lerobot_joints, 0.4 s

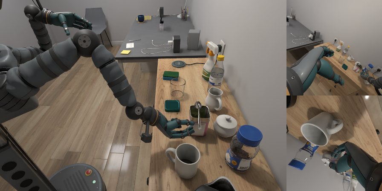R joints 115 12 144 97 -22 -37 47, 513 -514 107, 83 -55 1, 3 4 -100, 20, tips 15 30 124, 23 64 125, 6 65 125, -10 40 66, -21 39 60. L joints 60 35 -8 133 69 -94 93, 402 63 382, 16 -86 -49, -99 -15 -6, 96, tips 15 12 123, 21 -106 124, 4 -106 125, -13 -107 122, -28 -104 102. Torso joints 682. Camera 137 -755 590, 47 64 -61, 77 -63 -7
{"right_j1.pos": 114.8, "right_j2.pos": 11.7, "right_j3.pos": 143.6, "right_j4.pos": 97.4, "right_j5.pos": -21.5, "right_j6.pos": -37.1, "right_j7.pos": 46.5, "right_grip.pos": 21, "right_thumb_x.pos": 15.2, "right_thumb_y.pos": 29.8, "right_thumb_z.pos": 124.0, "right_index_x.pos": 23.4, "right_index_y.pos": 64.5, "right_index_z.pos": 125.3, "right_middle_x.pos": 6.0, "right_middle_y.pos": 65.5, "right_middle_z.pos": 125.1, "right_ring_x.pos": -9.9, "right_ring_y.pos": 40.1, "right_ring_z.pos": 66.3, "right_little_x.pos": -21.3, "right_little_y.pos": 39.0, "right_little_z.pos": 59.8, "left_j1.pos": 60.4, "left_j2.pos": 35.5, "left_j3.pos": -8.5, "left_j4.pos": 133.3, "left_j5.pos": 68.9, "left_j6.pos": -94.0, "left_j7.pos": 93.5, "left_grip.pos": 100, "left_thumb_x.pos": 15.0, "left_thumb_y.pos": 12.0, "left_thumb_z.pos": 123.1, "left_index_x.pos": 21.1, "left_index_y.pos": -105.6, "left_index_z.pos": 124.2, "left_middle_x.pos": 4.0, "left_middle_y.pos": -106.2, "left_middle_z.pos": 125.3, "left_ring_x.pos": -12.6, "left_ring_y.pos": -106.9, "left_ring_z.pos": 121.5, "left_little_x.pos": -28.2, "left_little_y.pos": -104.3, "left_little_z.pos": 102.2, "t1.pos": 682.2}

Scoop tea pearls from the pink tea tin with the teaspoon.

{"right_j1.pos": 114.4, "right_j2.pos": 11.9, "right_j3.pos": 143.8, "right_j4.pos": 96.5, "right_j5.pos": -21.6, "right_j6.pos": -36.6, "right_j7.pos": 46.7, "right_grip.pos": 21, "right_thumb_x.pos": 15.2, "right_thumb_y.pos": 28.8, "right_thumb_z.pos": 123.9, "right_index_x.pos": 23.4, "right_index_y.pos": 64.1, "right_index_z.pos": 125.2, "right_middle_x.pos": 6.0, "right_middle_y.pos": 64.2, "right_middle_z.pos": 124.9, "right_ring_x.pos": -10.0, "right_ring_y.pos": 40.1, "right_ring_z.pos": 66.8, "right_little_x.pos": -21.3, "right_little_y.pos": 39.0, "right_little_z.pos": 60.0, "left_j1.pos": 60.4, "left_j2.pos": 35.5, "left_j3.pos": -8.5, "left_j4.pos": 133.3, "left_j5.pos": 68.9, "left_j6.pos": -94.0, "left_j7.pos": 93.5, "left_grip.pos": 100, "left_thumb_x.pos": 15.0, "left_thumb_y.pos": 12.0, "left_thumb_z.pos": 123.1, "left_index_x.pos": 21.1, "left_index_y.pos": -105.6, "left_index_z.pos": 124.2, "left_middle_x.pos": 4.0, "left_middle_y.pos": -106.2, "left_middle_z.pos": 125.3, "left_ring_x.pos": -12.6, "left_ring_y.pos": -106.9, "left_ring_z.pos": 121.5, "left_little_x.pos": -28.2, "left_little_y.pos": -104.3, "left_little_z.pos": 102.2, "t1.pos": 682.2}
